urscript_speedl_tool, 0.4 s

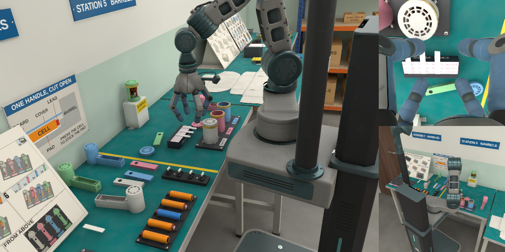R -27 464 1009, 1 100 0, -91 0 -40, 64, tips 0 -42 157, 42 0 157, 0 41 157, -42 0 157. Base. Camera 592, -4 45 89, 100 8 0

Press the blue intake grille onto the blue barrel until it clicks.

speedl(in_tool([-0.057, 0.229, 0.065, 0.00, 0.00, 0.00]), a=5)
rq_move(152)
set_thumb([0.000, 0.000, 0.000])
set_index([0.000, 0.000, 0.000])
set_middle([0.000, 0.000, 0.000])
set_ring([0.000, 0.000, 0.000])
set_base([0.000, 0.000, 0.000])
